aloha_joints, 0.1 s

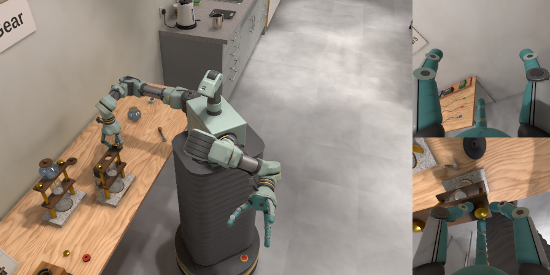R joints 91 53 -77 112 142 -128 -73, 449 -274 273, -1 0 -100, -100 4 1, 34, tips 0 -25 146, 22 12 146, -22 13 146. L joints 139 18 67 144 1 -138 15, 201 626 545, 69 72 -7, 72 -69 0, 142, tips 0 82 147, 71 -41 147, -71 -41 147. Torso joints 374. Base. Camera 619 1147 1500, -33 -68 -66, -90 44 -1
[2.425, 0.307, 1.166, 2.511, 0.019, -2.408, 0.267, 1.00, 0.000, 0.082, 0.147, 0.071, -0.041, 0.147, -0.071, -0.041, 0.147, 1.580, 0.930, -1.339, 1.950, 2.475, -2.242, -1.270, 0.24, 0.000, -0.025, 0.146, 0.022, 0.012, 0.146, -0.022, 0.013, 0.146, 0.374, 0.000, 0.000, 0.000]

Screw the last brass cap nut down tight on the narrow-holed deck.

[2.425, 0.308, 1.167, 2.512, 0.019, -2.409, 0.266, 1.00, 0.000, 0.082, 0.147, 0.071, -0.041, 0.147, -0.071, -0.041, 0.147, 1.489, 0.916, -1.211, 1.956, 2.520, -2.366, -1.764, 0.24, 0.000, -0.025, 0.146, 0.022, 0.012, 0.146, -0.022, 0.013, 0.146, 0.374, 0.000, 0.000, 0.000]
